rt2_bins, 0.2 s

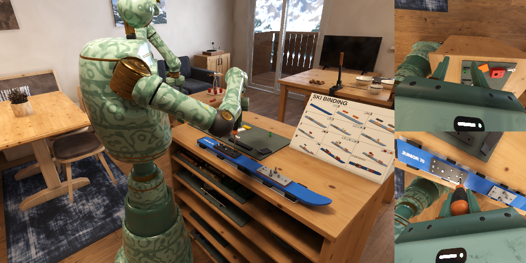R 437 -33 200, 1 0 -100, 91 -41 1, 29. L 209 522 184, 0 0 -100, 94 34 0, 50. Base. Camera 141 -987 653, 11 89 -44, 99 -15 -4

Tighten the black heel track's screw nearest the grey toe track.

0 128 128 128 128 128 107 207 128 128 128 128 128 128 138 128 128 128
